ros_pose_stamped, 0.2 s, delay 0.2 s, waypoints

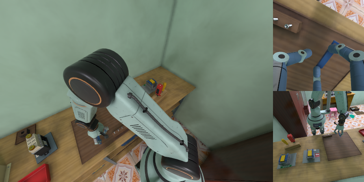R 349 250 88, 0 0 -100, 8 100 0, 47, tips 0 -25 144, 32 13 146, -33 14 146. Base. Camera 34 164 768, 55 -39 -73, -58 -82 0
pose: {position: {x: 0.3487, y: 0.2495, z: 0.0880}, orientation: {x: 0.040, y: 0.999, z: 0.000, w: 0.000}}
gripper: {position: 0.0475}
thumb: {thumb_x: 0.0000, thumb_y: -0.0245, thumb_z: 0.1437}
index: {index_x: 0.0320, index_y: 0.0133, index_z: 0.1463}
middle: {middle_x: -0.0331, middle_y: 0.0141, middle_z: 0.1464}
base: {forward: 0.0000, left: 0.0000, turn_left: 0.000}

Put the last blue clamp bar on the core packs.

pose: {position: {x: 0.3585, y: 0.2316, z: 0.1377}, orientation: {x: 0.043, y: 0.999, z: 0.000, w: -0.001}}
gripper: {position: 0.0334}
thumb: {thumb_x: 0.0000, thumb_y: -0.0243, thumb_z: 0.1436}
index: {index_x: 0.0186, index_y: 0.0113, index_z: 0.1431}
middle: {middle_x: -0.0196, middle_y: 0.0115, middle_z: 0.1429}
base: {forward: 0.0000, left: -0.0001, turn_left: 0.000}
